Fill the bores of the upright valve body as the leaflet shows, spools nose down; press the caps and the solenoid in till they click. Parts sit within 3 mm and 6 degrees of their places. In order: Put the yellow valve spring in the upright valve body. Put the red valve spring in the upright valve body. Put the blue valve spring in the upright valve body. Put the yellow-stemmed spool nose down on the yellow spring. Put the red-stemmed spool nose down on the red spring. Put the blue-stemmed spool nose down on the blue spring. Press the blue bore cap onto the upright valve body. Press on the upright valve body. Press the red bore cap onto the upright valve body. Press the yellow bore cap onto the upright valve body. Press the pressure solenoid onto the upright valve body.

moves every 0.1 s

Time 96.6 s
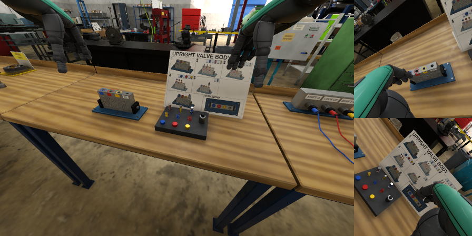C539 R542523321500600500489499599096t515488623i521606624m504606625r487607622l472604602e615514268 L439522333500600500510500401096t515512623i521394624m504394625r487393622l472396602e392519257 E494527

hold
B501502499
B503508496
L499500500 B506517493
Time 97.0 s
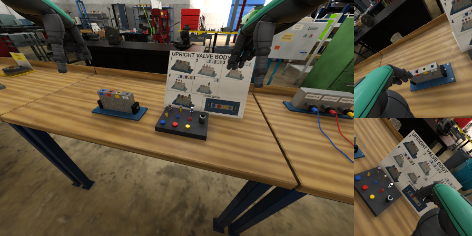C538 R542523321499600501489499599096t515488623i521606624m504606625r487607622l472604602e615514268 L439522334500600500510500401096t515512623i521394624m504394625r487393622l472396602e391519256 E494527

B508525489
B511532486
R497499500 B514540483
B517546479
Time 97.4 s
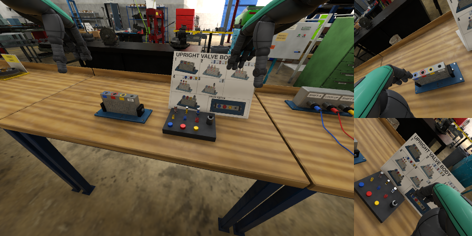C538 R542523321499600501489499599096t515488623i521606624m504606625r487607622l472604602e617514268 L439522333500600500510500401096t515512623i521394624m504394625r487393622l472396602e393519255 E494527

B519552476
B520557475
B522561473
B523563472
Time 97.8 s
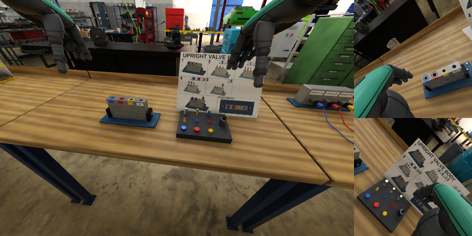C538 R542523321499600501489499599096t515488623i521606624m504606625r487607622l472604602e618514269 L439522333500600500510500401096t515512623i521394624m504394625r487393622l472396602e395519255 E494527

B524565471
B524566471
B524566471
B524565471
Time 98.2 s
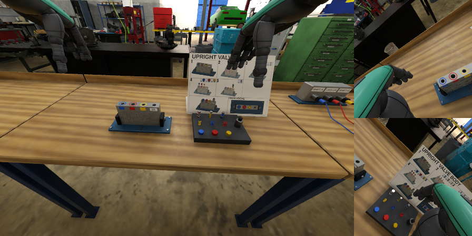C539 R542523321500600500489500599096t515488623i521606624m504606625r487607622l472604602e615514268 L439522333500600500510500401096t515512623i521394624m504394625r487393622l472396602e392519257 E494527

B523562472
B521558474
B519554476
B517549478
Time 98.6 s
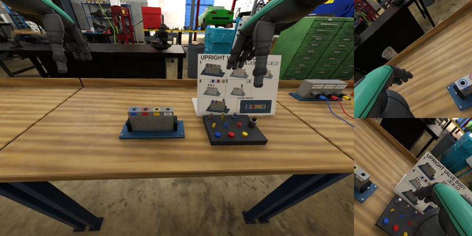C539 R542523321500600500489500599096t515488623i521606624m504606625r487607622l472604602e617514268 L439522333500600500510500401096t515512623i521394624m504394625r487393622l472396602e394519255 E494527

B515542481
B513535485
B510528488
B507520491
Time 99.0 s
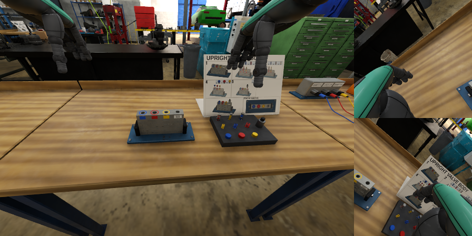C539 R542523321500600500489500599096t515488623i521606624m504606625r487607622l472604602e616514268 L439522333500600500510500401096t515512623i521394624m504394625r487393622l472396602e392519256 E494527

B504511495
hold
hold
hold
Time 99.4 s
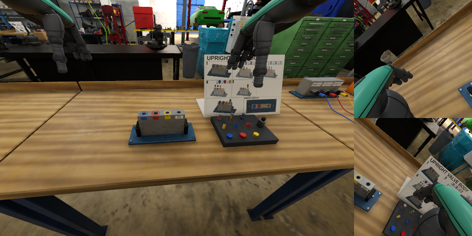C539 R542523321500600500489500599096t515488623i521606624m504606625r487607622l472604602e615514268 L439522333500600500510500401096t515512623i521394624m504394625r487393622l472396602e392519257 E494527

hold
hold
E496501
E481503
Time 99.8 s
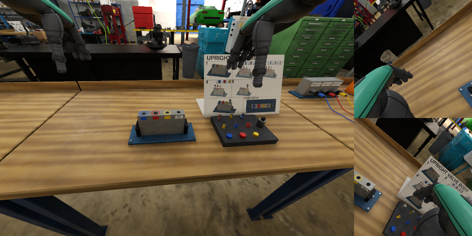C539 R541523322500600500488500599096t515488623i521606624m504606625r487607622l472604602e615514269 L438522333500600500511500401096t515512623i521394624m504394625r487393622l472396602e391519256 E493527

E466505
E462506
hold
hold
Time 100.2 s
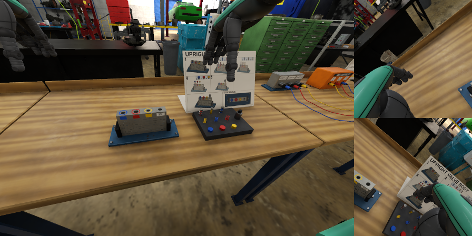C540 R528523326500600500475500597096t515488623i521606624m504606625r487607622l472604602e608514283 L424521323500600500524500403096t515512623i521394624m504394625r487393622l472396602e388519241 E485528

hold
hold
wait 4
Ri501500500r500495501
Rm501500500r500472499l501485506
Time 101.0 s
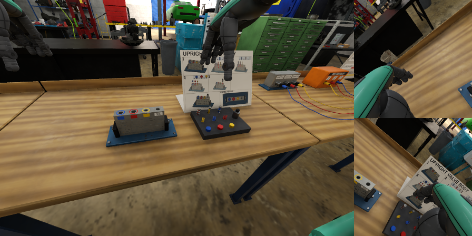C540 R527523326500600500474500597096t515488623i521606624m504606625r487606622l472604602e607514284 L423521323500600500525500403096t515512623i521394624m504394625r487393622l472396602e388519240 E485528

Ri502500500m502500500r501440477l505454502
Rr502443452l507438477
Rr505469448l506455454
Rr502494470l504484459
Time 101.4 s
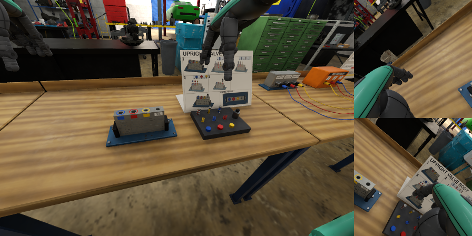C540 R527523326500600500474500597096t515488623i523605624m506606625r490540571l478538572e607514284 L423521323500600500525500403096t515512623i521394624m504394625r487393622l472396602e388519240 E485528

Rr500500493l500499480
Rr500500498l501500497
R501502502t500504501i500493501m500496500r500500498l501500497 L499500499
R502507506t500510501i500487501m500490500l501501498 L498500497
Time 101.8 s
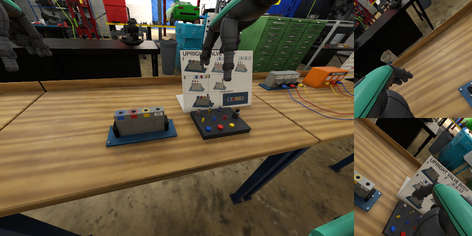C540 R527524327499600500474500597096t515490624i523600625m506604625r490540567l479538561e607514284 L423521323500600500525500403096t515512623i521394624m504394625r487393622l472396602e388519240 E485528

R505514512t500511501i501486501m500488500l500501498 L495499493
R508523520t500513500i501489500m500488500 L492499489
R510532525t500512500i500489500m500488500 L489500485
R510539528t500512500i500489500m500488500 L486500482
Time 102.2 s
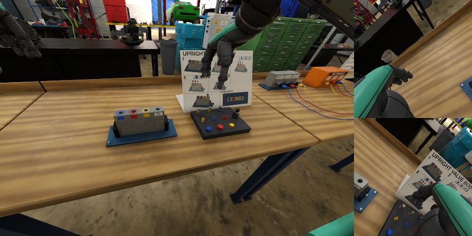C540 R530535336500600500474500597064t515506624i524584626m506587625r490540566l479539560e610519284 L419521317500600500525500403096t515512623i521394624m504394625r487393622l472396602e386520235 E485528

R511542529500501500500t500513500i500489500m501488500 L485500480
R511544528t500511500i500488500m501488500 L484499479
R510545526t500510500i500487500m500488500 L483499479
R508547523t500509500i500494500m500488500 L484499479
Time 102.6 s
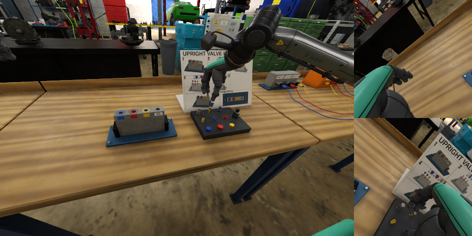C540 R534554348500600499475501597035t515520624i524569626m506572625r490540566l479539560e613526283 L412521308500600500525500403096t515512623i521394624m504394625r487393622l472396602e382522227 E485528

R507546519501501499500t500509500i500494500m500495500e505511497 L485500480
R506541514t500503500m500495500e504508497 L487500483
R504534509t500504500 L489499486
R502527504t500503499i500498499m500497499 L492499490
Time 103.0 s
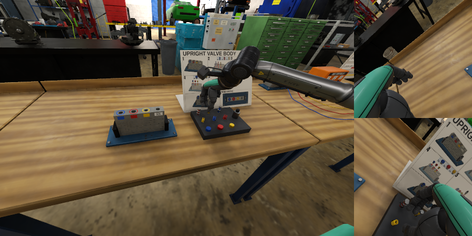C540 R536571353500600500475501597023t515527624i524565626m506565625r490540566l479539560e614530282 L407521302500600500525500403096t515512623i521394624m504394625r487393622l472396602e380524219 E485528

R501519501t500501500i500500499m500499500 L496500494
R500509500t500501500i500501500
L500500499
hold
hold
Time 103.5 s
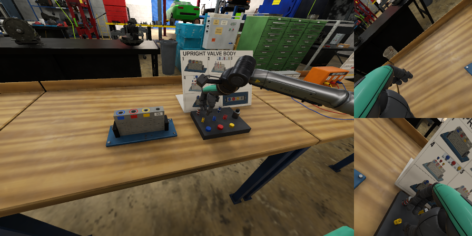C540 R536574353500600500475500597022t515528624i524565625m506565625r490540566l479539560e614532282 L406521300500600500525500403096t515512623i521394624m504394625r487393622l472396602e380525217 E485528

hold
R499507499
R498515498
R498521498
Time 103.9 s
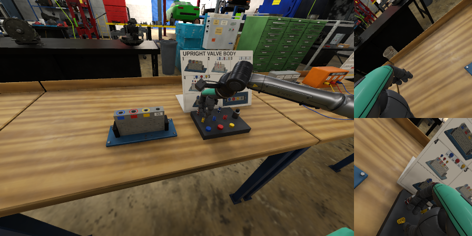C540 R536579353500600500475500597022t515528624i524565625m506565625r490540566l479539560e614533282 L406521301500600500525500403096t515512623i521394624m504394625r487393622l472396602e380525217 E485528

R499521498
R500517499
R501511500
R501505500
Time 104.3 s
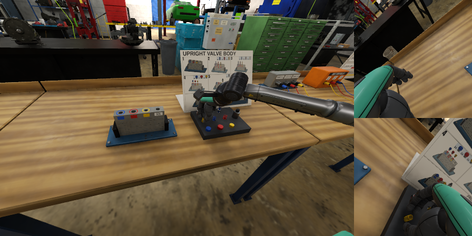C540 R536585352500600500475500597022t515528624i524565625m506565625r490540566l479539560e614535282 L406521301500600500525500403096t515512623i521394624m504394625r487393622l472396602e380525217 E485528

R500502499
hold
hold
Rt500502500i500497500m500497500
R500499500t500505500i500495500m500495500
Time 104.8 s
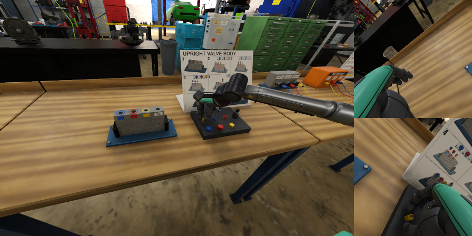C540 R536585352500600500475500597021t515529624i524565626m506564626r490540566l479539560e614535282 L406521301500600500525500403096t515512623i521394624m504394625r487393622l472396602e380525217 E485528

Ri500494500m500494500
Rt500504500i500494500m500494500
Rt500504500i500494500m500494500
Rt500504500i500494500m500494500
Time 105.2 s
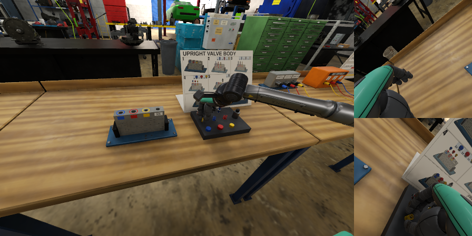C540 R536585352500600500475500597008t515534624i524557626m506557626r490540566l479539560e614535282 L406521301500600500525500403096t515512623i521394624m504394625r487393622l472396602e380525217 E485528

Rt500504500i500494500m500494500
Rt500501499i499498499m500499499
Rt500506498i499498498m500498498r500500499l500500499
Rt501511496i499497498m499496497r500500497l500500497
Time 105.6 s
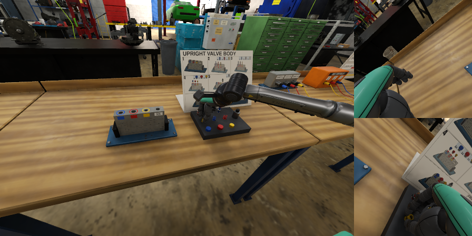C540 R536585352500600500475500597004t515535624i524554626m507554626r490540566l479539560e614535282 L406521301500600500525500403096t515512623i521394624m504394625r487393622l472396602e380525217 E485528

Rt501512496i499495498l501500497
Rt501510497m499495498r500500497
Ri498493498r500500497l501501498
Rt500506498i498494498m500497498r500500497l501500498
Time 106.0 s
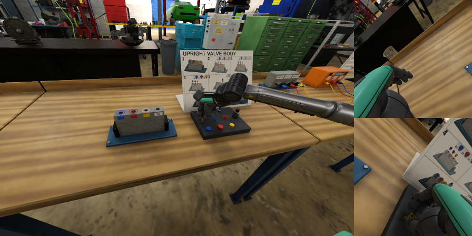C540 R536585352500600500475500597001t516538623i524555625m506553625r490540562l479539556e614535282 L406521301500600500525500403096t515512623i521394624m504394625r487393622l472396602e380525217 E485528

Rt500505499i499495498m500498499r500500497l500500498
Rr500500497l500500498
R500498499l500500498
R500493499i499496499r500501498l500501498
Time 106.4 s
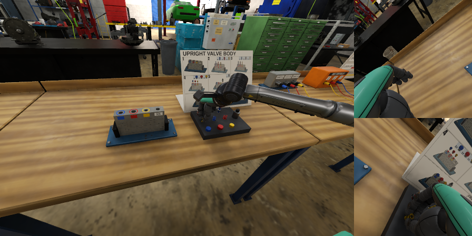C540 R536585352500600500475500597001t515537624i524554625m506553625r491540559l479540553e614535282 L406521301500600500525500403096t515512623i521394624m504394625r487393622l472396602e380525217 E485528

R499485499
R495474499t501507498i498495499r499501499
R489464498
R478460496m500497499r499501499l500501499e487484513
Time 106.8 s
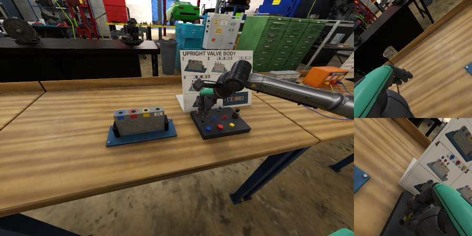C540 R533575352500600500475500597001t515537624i524554626m506553625r490541558l479541552e613532283 L406521301500600500525500403096t515512623i521394624m504394625r487393622l472396602e379525217 E485528

R468461493
R460466491
R455472490
R452477491
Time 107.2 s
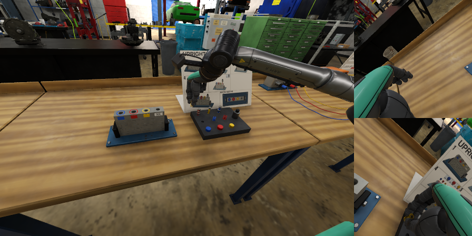C540 R517560348500600500475500597001t515537624i524554626m506553625r490542557l478542551e602526292 L406522301500600500525500403096t515512623i521394624m504394625r487393622l472396602e380525217 E485528

R450481490
R449486489
R449490489
R450495490e457489514
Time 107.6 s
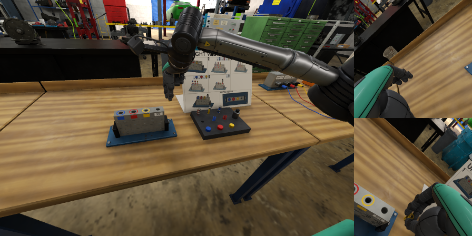C540 R496554344500600500475501597001t515537624i524554626m506553625r490542557l478542551e584520301 L406522301500600500525500403096t515512623i521394624m504394625r487393622l472396602e380525217 E485528

R452499490e460489510
R460505491t501508498i499494498r500501499e466494507
R470511494t501508497i499493497e474503506
R483512497r500501499e486503503
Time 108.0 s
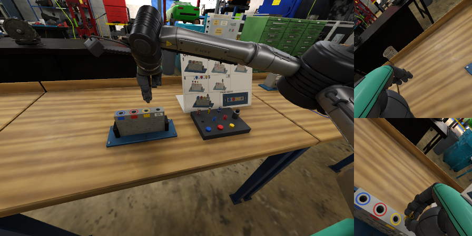C540 R480555340500600500475501597001t515537624i524554626m506553625r490542556l478542551e569518305 L406522301500600500525500403096t515512623i521394624m504394625r487393622l472396602e380525217 E485528

R494514498t501507498i499496498m500496498e495505502
R499507499
hold
hold
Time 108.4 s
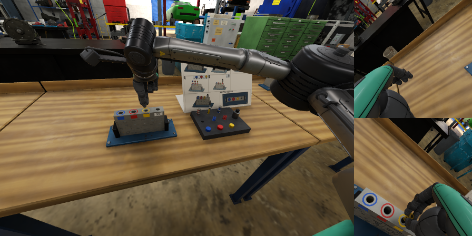C540 R476560339500600500475500597001t515537624i524554625m506552625r490543556l478542551e568519305 L406522301500600500525500403096t515512623i521394624m504394625r487393622l472396602e379525217 E485528

hold
R501504500
R502507501
R502506501
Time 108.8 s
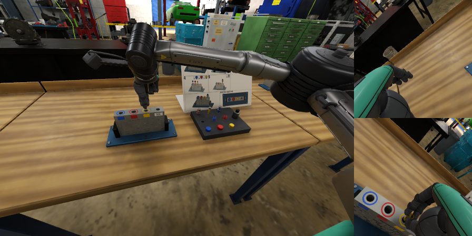C540 R477562340500600500475500597001t515537624i524554625m506552625r490543556l478542551e568520305 L406522301500600500525500403096t515512623i521394624m504394625r487393622l472396602e380525217 E485528

R501503500
R500504500
R500505500
R501506500
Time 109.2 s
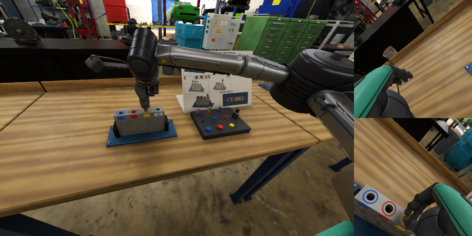C540 R477564340500600500475500597001t515537624i524554625m506552625r490543556l478542551e568521306 L406522301500600500525500403096t515512623i521394624m504394625r487393622l472396602e380525217 E485528

R501506500
hold
hold
hold
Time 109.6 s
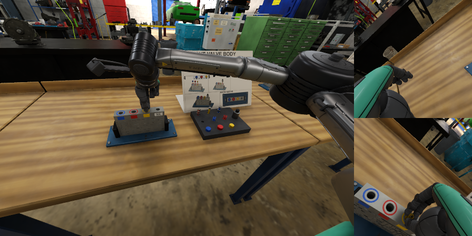C540 R477565340500600500475500597001t515537624i524554625m506552625r490543556l478542551e569522306 L406522301500600500525500403096t515512623i521394624m504394625r487393622l472396602e380525217 E485528

Rt500504499i499498499m500498499
R500499500t499500500i500499500m500499500
Rt500499500i500501500m500501500
Rt500499500i500502500m500502500
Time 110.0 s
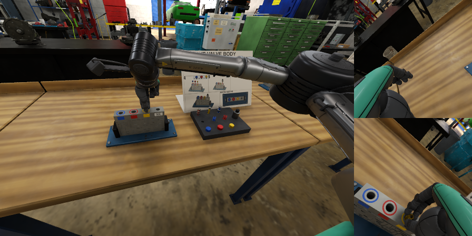C540 R477565340500600500475500597004t515535624i524555626m506553625r490543556l478542551e569522306 L406522301500600500525500403096t515512623i521394624m504394625r487393622l472396602e380525217 E485528

Rt500498500i500503500m500503500
R500498499t500497500i500503500m500503500
R502491500t500492500i500509500m500511500r500500503l500499502
R506483501t500492500i500510500m500511500r500499504l500498505
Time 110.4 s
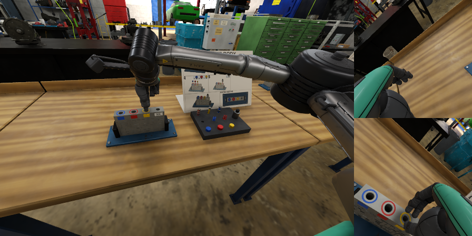C540 R478562340500600500475500597016t515530624i524562626m506561625r490542558l478541552e569521305 L406522301500600500525500403096t515512623i521394624m504394625r487393622l472396602e380525217 E485528

R521482504t500495500r500497504l500499504
R537486507i499503500r500498505
R548492510r500499505l501500502 L501499500
R552496511
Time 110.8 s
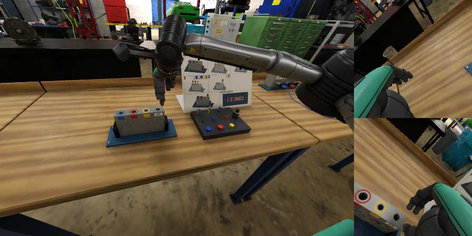C540 R494557344500600500475500597025t515527624i524567626m506566625r490540564l478540557e581520302 L406522301500600500525500403096t515512623i521394624m504394625r487393622l472396602e379525217 E485528

R553499511m501501500r500500502l500500502
R552501511r500500502l500500502
R552503511
R553505511
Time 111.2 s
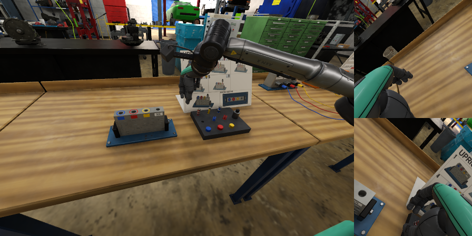C540 R516558349500600500475500597025t515527624i523567626m507567625r490540566l478540559e599524294 L406522301500600500525500403096t515512623i521394624m504394625r487393622l472396602e380525217 E485528

R553507512l501499501
R552508511
R552510511500501500500
R551513511
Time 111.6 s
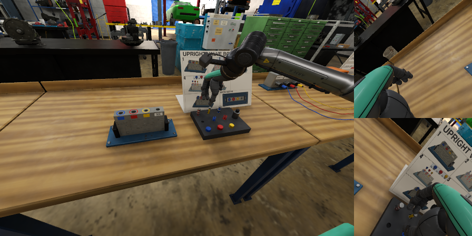C540 R539562354500600500476500597025t515527624i523567626m507567625r490540566l479539560e613529283 L406521301500600500525500403096t515512623i521394624m504394625r487393622l472396602e380525217 E485528

R550517511
R548521510
R543526509
R536530508
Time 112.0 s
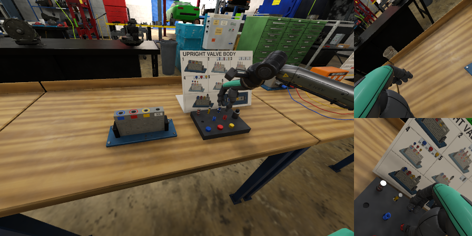C540 R558572358500600500476500597025t515527624i523567626m507567625r490540566l479539560e621533273 L406521301500600500525500403096t515512623i521394624m504394625r487393622l472396602e379525217 E485528

R523532505
R511531502
R504525500
R501517500
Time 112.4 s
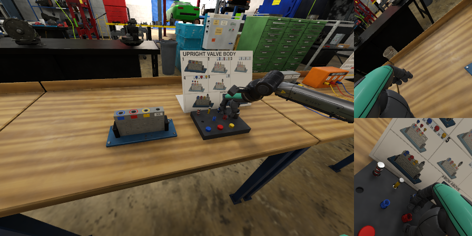C540 R563584359500600500476500597025t515527624i523567626m507567625r490540566l479539560e623536269 L406522301500600500525500403096t515512623i521394624m504394625r487393622l472396602e380525217 E485528

R500508500
hold
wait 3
Rt500506500i500494500m500495500
R499499500
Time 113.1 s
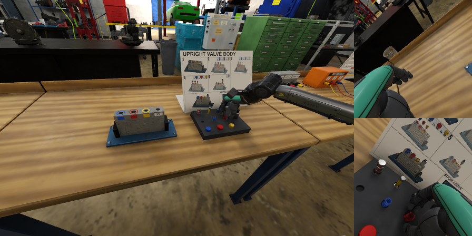C540 R563585359500600500476500597023t515528625i523566626m507566625r490540566l479539560e623536269 L406521301500600500525500403096t515512623i521394624m504394625r487393622l472396602e380525217 E485528

Rt500505500i500494500m500495500
Rt500505500i500494500m500495500
Rt500505500i500494500m500495500
Rt500505500i500494500m500495500
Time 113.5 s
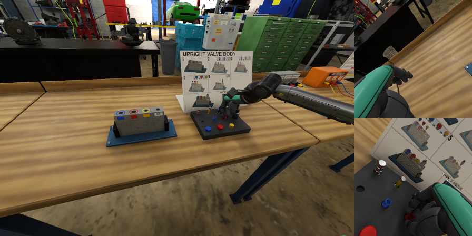C540 R563585359500600500476500597009t515534625i524558626m507560626r490540566l479539560e623536269 L406521301500600500525500403096t515512623i521394624m504394625r487393622l472396602e380525217 E485528

Rt500502499i500498499m500499499
Rt501506497i499497498m499498498r500501499l500500499
Rt501511496i499496498m499496498r500500497l500500497
Rt501513496i499495498m499495498l501500497
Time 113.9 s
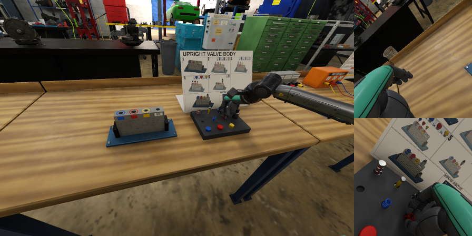C540 R563585359500600500476500597007t515535624i524557625m506559625r490540565l479539558e623536269 L406522301500600500525500403096t515512623i521394624m504394625r487393622l472396602e380525217 E485528

Rt501511497i499494498r500500497
Rm500495498r500500497l501501497
Rr500500497
Ri498493498r500500497l500500498
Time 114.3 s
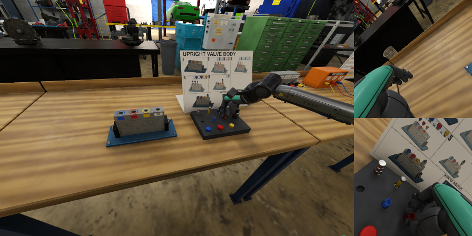C540 R563585359500600500476500597006t515537624i524557625m506558625r490540561l479540555e623536269 L406521301500600500525500403096t515512623i521394624m504394625r487393622l472396602e380525217 E485528

Rr500500497l500500498
hold
R500496500
R500489500r500501498l500501499
